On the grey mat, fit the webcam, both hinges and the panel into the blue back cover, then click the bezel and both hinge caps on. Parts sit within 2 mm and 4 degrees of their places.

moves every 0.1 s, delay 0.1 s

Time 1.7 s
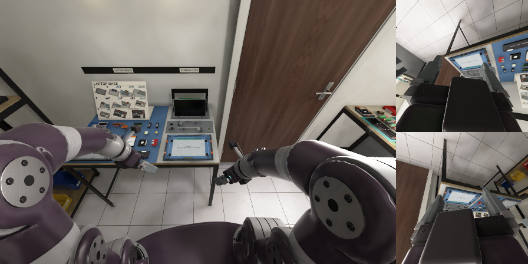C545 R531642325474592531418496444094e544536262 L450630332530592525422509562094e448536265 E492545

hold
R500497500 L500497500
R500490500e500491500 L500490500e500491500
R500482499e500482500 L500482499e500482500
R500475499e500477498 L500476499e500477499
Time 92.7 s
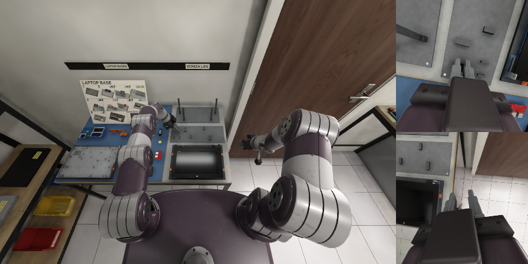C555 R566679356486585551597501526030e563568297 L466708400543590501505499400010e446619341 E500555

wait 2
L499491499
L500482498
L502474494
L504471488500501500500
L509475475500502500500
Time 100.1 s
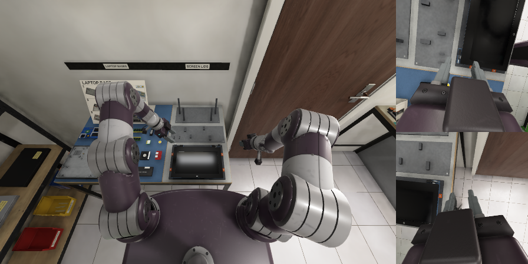C555 R566679356486585551597501526030e563568298 L463678365545589500500500400050e442568326 E500555

L482481494
L489488496
L493492498
hold
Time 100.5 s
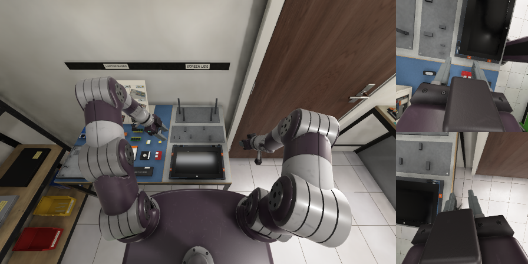C555 R566679356486585551597501526030e563568298 L456670363545589500500500400050e439564323 E500555

hold
hold
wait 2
R495503496497501500489 L501501497499497501492
R488508493494503500470 L502504496498493502474
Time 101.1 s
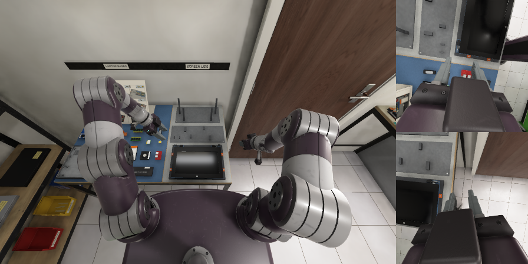C555 R566680356486585551597501526030e562568298 L455670363545589500500500400050e439564322 E500555

R482512491491504500500 L503508494497488502500
R478515489488505500500 L504511491496483503476
R476517487487505500500 L505514489494477505500
R475517487487505500500 L506517487493473506500
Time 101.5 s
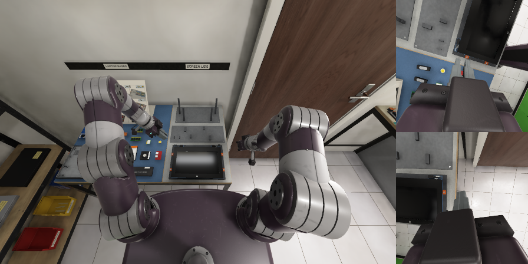C555 R558685352489592538598504519000e557569305 L457674360541591504521494402000e442563322 E500555

R475517486486506500500 L507519484492470506500
R476516486486506500500 L508520483491468506500
R476516486487505500500 L508521483491467507500
R476517487487505500500 L508521483491468507500
